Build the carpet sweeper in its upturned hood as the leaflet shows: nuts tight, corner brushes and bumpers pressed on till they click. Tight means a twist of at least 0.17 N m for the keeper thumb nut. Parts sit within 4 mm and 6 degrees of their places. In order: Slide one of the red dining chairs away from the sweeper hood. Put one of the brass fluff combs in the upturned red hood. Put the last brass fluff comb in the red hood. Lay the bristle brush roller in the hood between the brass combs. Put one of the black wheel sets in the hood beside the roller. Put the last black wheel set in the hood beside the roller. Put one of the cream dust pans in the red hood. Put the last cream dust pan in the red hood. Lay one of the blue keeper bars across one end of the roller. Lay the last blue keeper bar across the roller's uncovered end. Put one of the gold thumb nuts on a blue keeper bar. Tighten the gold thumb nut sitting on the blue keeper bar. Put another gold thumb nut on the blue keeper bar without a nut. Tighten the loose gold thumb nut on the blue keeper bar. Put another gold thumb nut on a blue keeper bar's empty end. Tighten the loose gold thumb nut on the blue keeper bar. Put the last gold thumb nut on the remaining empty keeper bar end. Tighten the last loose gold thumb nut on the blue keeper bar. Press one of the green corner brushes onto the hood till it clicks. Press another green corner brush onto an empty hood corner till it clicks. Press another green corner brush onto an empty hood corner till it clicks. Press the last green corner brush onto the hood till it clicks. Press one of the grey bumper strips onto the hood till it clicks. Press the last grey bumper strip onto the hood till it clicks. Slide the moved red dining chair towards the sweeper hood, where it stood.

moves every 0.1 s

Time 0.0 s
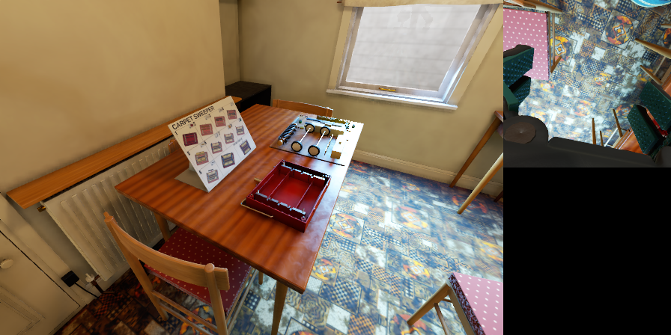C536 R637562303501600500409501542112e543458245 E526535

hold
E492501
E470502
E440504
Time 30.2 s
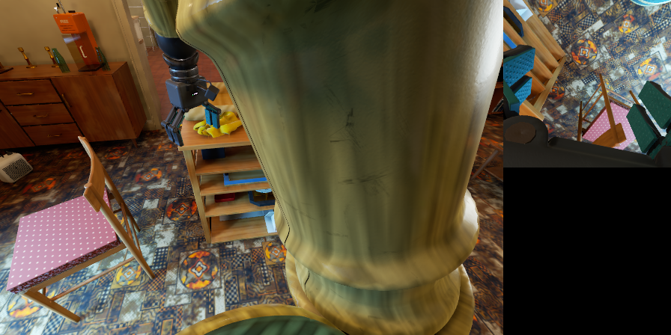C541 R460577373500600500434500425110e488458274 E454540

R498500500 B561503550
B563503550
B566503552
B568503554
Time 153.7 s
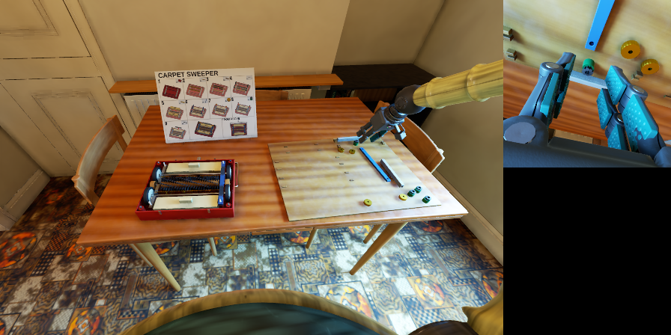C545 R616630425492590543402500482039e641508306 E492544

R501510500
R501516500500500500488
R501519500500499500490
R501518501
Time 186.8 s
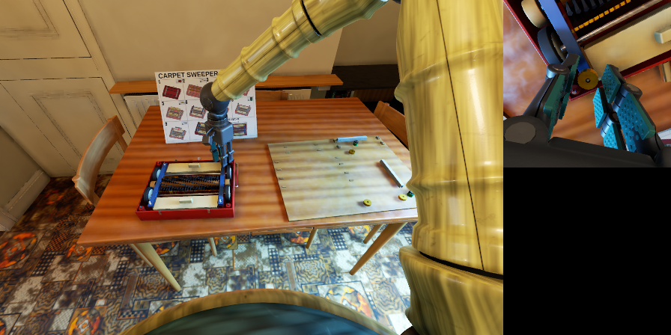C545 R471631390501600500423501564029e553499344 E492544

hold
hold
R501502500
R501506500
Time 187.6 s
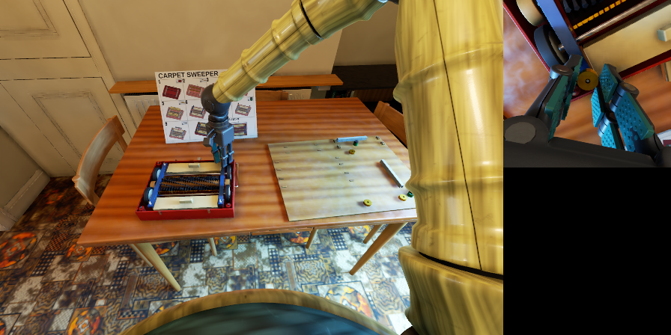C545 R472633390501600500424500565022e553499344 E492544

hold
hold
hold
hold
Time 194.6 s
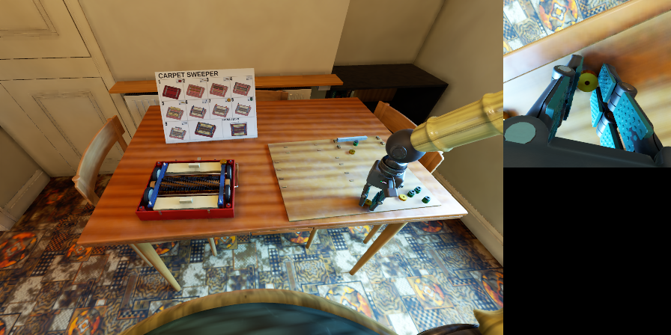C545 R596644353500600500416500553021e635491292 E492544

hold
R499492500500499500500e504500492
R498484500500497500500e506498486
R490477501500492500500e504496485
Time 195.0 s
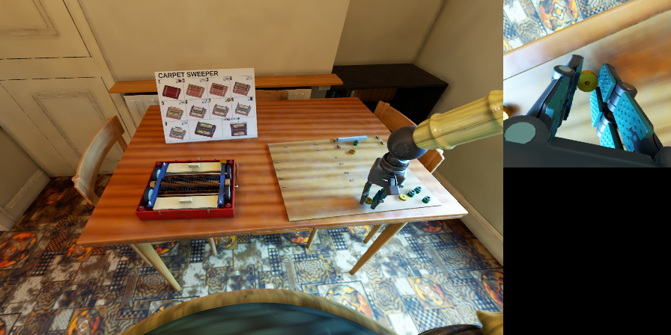C545 R596641353500600500414500552021e636491288 E492544

R479474504500486500500e501496490
R465478507500484500500e494496503
R455484509500484500500e487497517
R449490510500485500500e482498525
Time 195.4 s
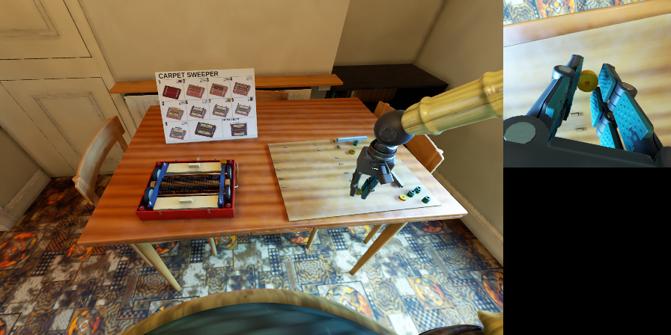C545 R582632356501600500405501531021e633488290 E492544

R447493510500485500500e480500529
R447495509500485501500e479501530
R448496510500485501500e477501530
R448495510500484501500e476501529
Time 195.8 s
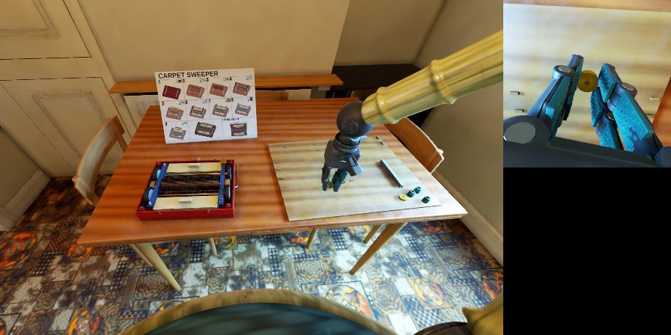C545 R559629360501600500400501508021e622487303 E492544

R447495510500484501500e474502528
R447495510501485502500e473502527
R447495510501485502500e472503527
R447495511500484501500e471504527
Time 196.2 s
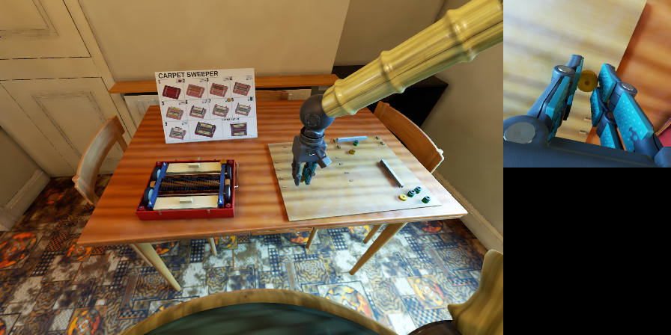C545 R536627365501600500401501484021e609487315 E492544

R448496510500484501500e470506527
R447496511500485501500e470506525
R447495510500485501500e469507524
R447495510500484501500e469508523
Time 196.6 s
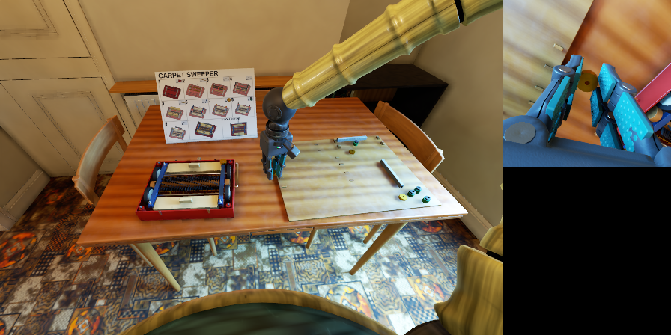C545 R513625369501600500408501461021e594489326 E492544

R448495511501484501500e468508523
R448495511501485501500e467509522
R448495511500485501500e467511520
R448496511500484501500e466513519
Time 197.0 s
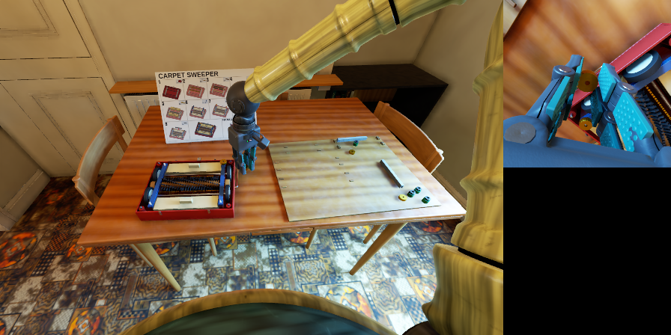C545 R490623373501600500420500440021e579493335 E492544

R447496511501484501500e466513519
R447495510501485500500e465513518
R448495510501485500500e464514516
R448495510500484501500e465515515
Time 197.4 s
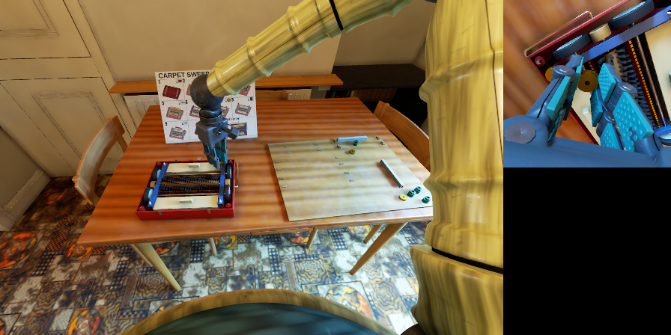C545 R466621377501600500436501423021e563499343 E492544

R449495511500484501500e464516514
R449496511501485501500e463517513
R448496510501485501500e462518511
R448496510501485500500e461519510
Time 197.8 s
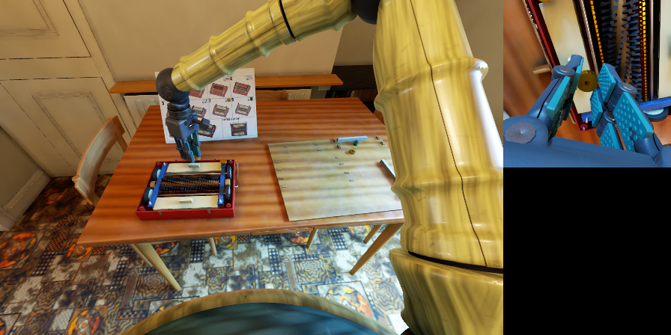C545 R443619382500600500457500410021e546507349 E492544

R449497510501486500500e460520509
R453502510501486501500
R459508509501486501500
R471514506500490501500
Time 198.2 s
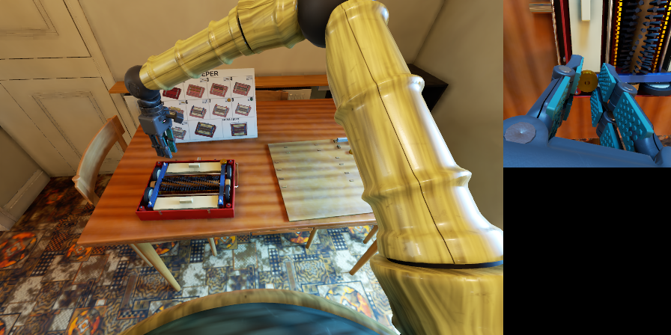C545 R422620386500600500478500402021e529516352 E492544

R482519504500495501500
R492518502e492512504
R499513500501500500500e498507503
R501506500
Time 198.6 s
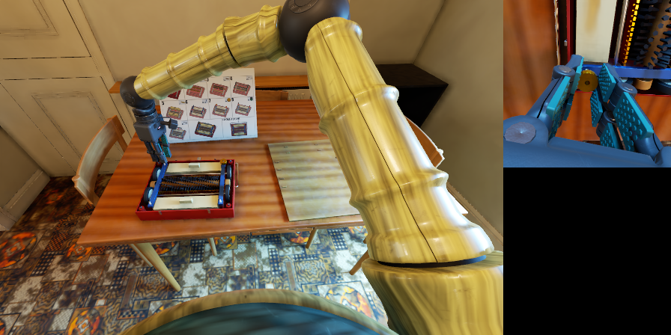C545 R417627386500600500482500402021e524522354 E492544

hold
hold
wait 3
R501500500
hold
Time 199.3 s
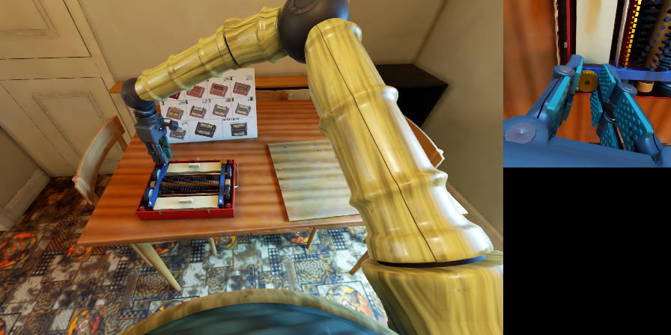C545 R418628387500600500482500402021e524522354 E492544

hold
hold
R499501499
R499503499
R499505500500501500500
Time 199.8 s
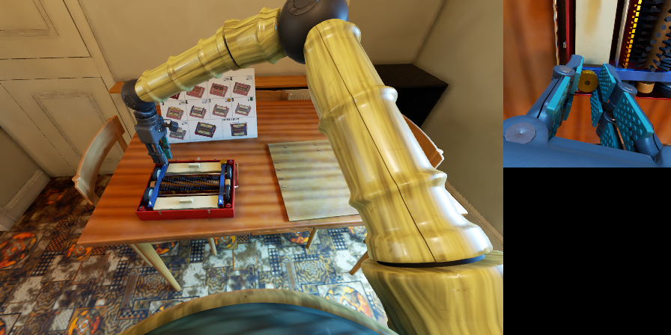C545 R417629386500600500482500402021e524522354 E492544

R499505500
R499505500
R500504500
R500504500
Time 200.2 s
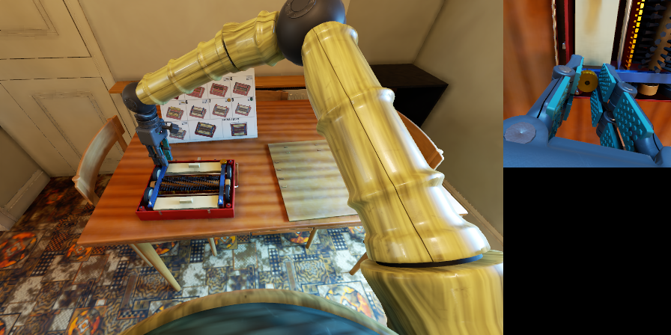C545 R417631387500600500481500402021e523523354 E492544

R500504500
R500504499
R500500500
hold
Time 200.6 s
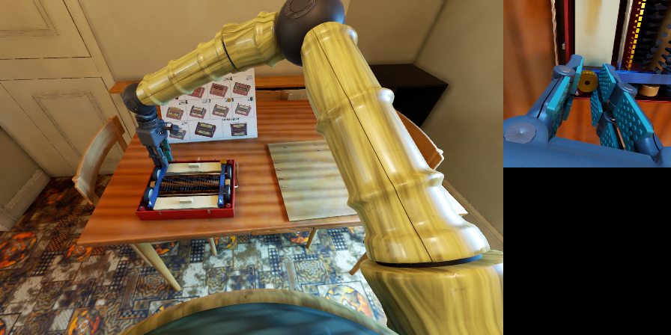C545 R417631387500600500481500402021e523524354 E492544

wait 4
R500500499
R500501499
R500502499
hold
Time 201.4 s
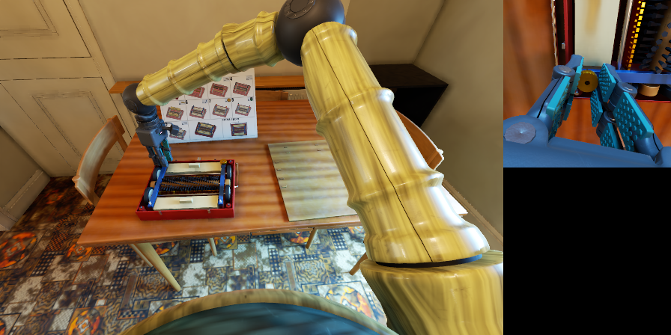C545 R417631387500600500481500402021e523524354 E492544

R500502500
hold
R500502499
R501502499
R500501500
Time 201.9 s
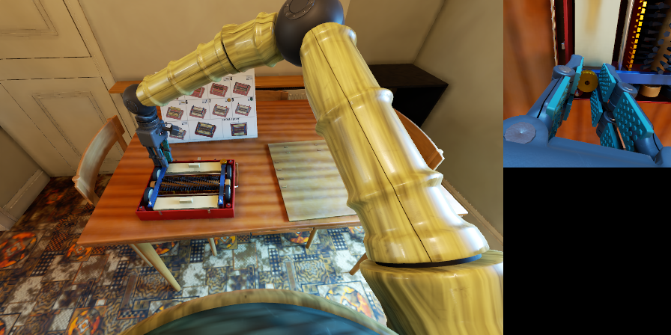C545 R417632386500600500481500402021e522524354 E492544

R500501500
R500502500
hold
R500501500
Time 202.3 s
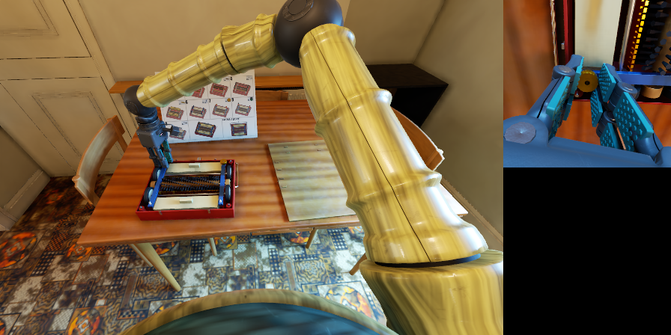C545 R417633387500600500481500402021e522524354 E492544

R500501500
R500502500
R500503500
R500504500
hold
R500503500
hold
R500502500
hold
R500500500
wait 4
R500500500500500500510
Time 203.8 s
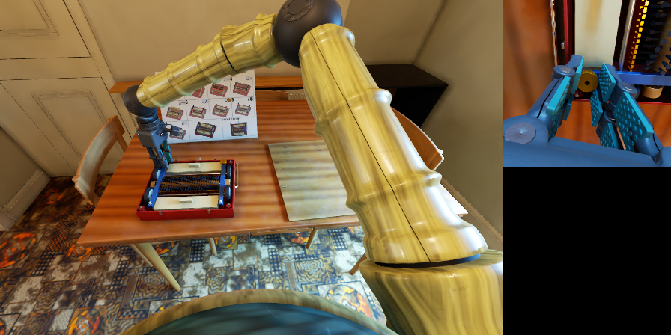C545 R417633387500600500481500402021e522524354 E492544

R500500500500500500508
hold
hold
R499499499
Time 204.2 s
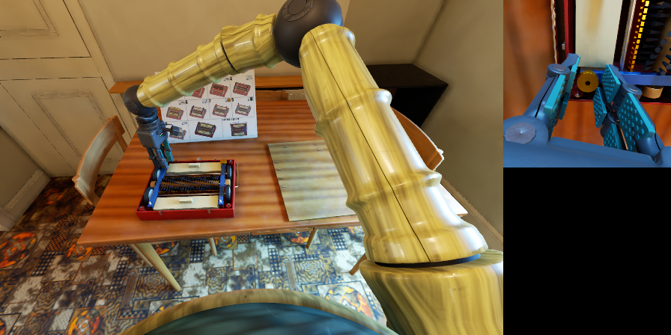C545 R417633387500600500481500402029e522524354 E492544

R499494499
R499492500500500500487
R500495500
R500499500
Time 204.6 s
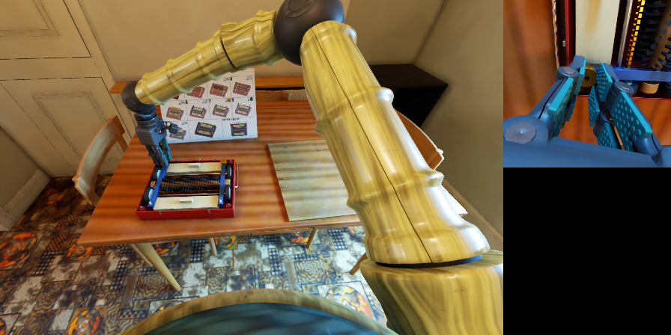C545 R417630387500600500481500402016e522523354 E492544

hold
R502500500498500500500
R509503499493500501500
R514505499493500502500
